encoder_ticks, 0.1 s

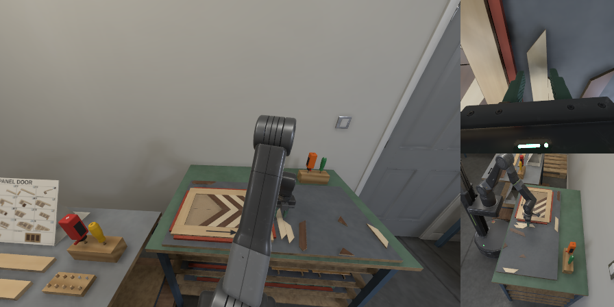R joints 18 46 89 0 45 -18, 508 -213 849, 0 0 -100, 0 -100 0, 39. Torso joints 448. Base. Camera -77 6 1517, 88 6 -47, 7 -100 0
2252,2569,3066,2050,2560,1841,39,448,0,0,2048

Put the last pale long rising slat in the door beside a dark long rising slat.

2254,2577,3066,2050,2551,1839,39,448,0,0,2048
